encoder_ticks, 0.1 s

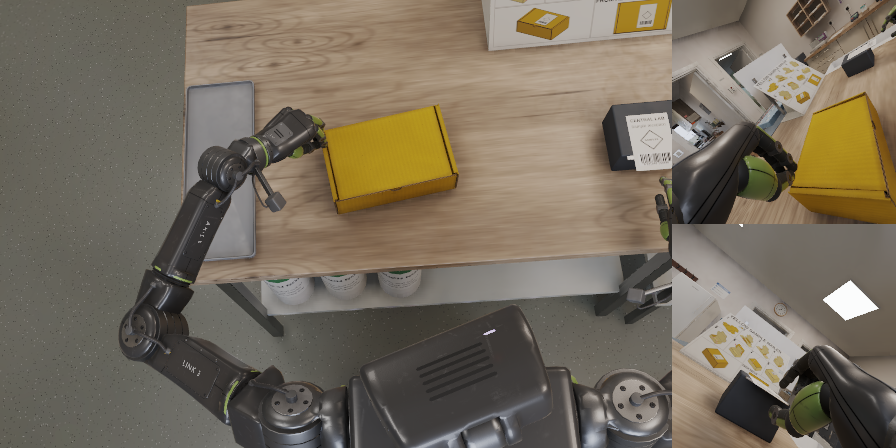R joints 76 88 -131 111 -80 -66 156, 440 -421 945, 88 2 -48, 48 1 88, 14, tips 15 26 124, 15 67 126, 6 43 75, -10 40 67, -21 39 60. L joints 50 55 -44 95 -85 46 151, 560 201 1004, 27 -31 -91, -58 70 -41, 0, tips 16 -42 123, 24 -50 125, 6 -49 125, -10 -41 60, -22 -40 55. Torso joints 437. Base. Camera -8 68 2179, 32 8 -94, -3 -99 -10
2909,3050,559,3313,1143,1300,3821,14,15,26,124,15,67,126,6,43,75,-10,40,67,-21,39,60,2619,2670,1546,3133,1076,2573,3763,0,16,-42,123,24,-50,125,6,-49,125,-10,-41,60,-22,-40,55,437,0,0,2048

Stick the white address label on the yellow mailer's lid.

2902,3002,570,3274,1172,1295,3825,14,14,27,125,15,67,126,6,43,75,-10,40,67,-21,39,60,2619,2670,1546,3133,1077,2573,3763,0,15,-44,123,24,-49,125,6,-48,125,-10,-42,60,-21,-40,55,437,0,0,2048
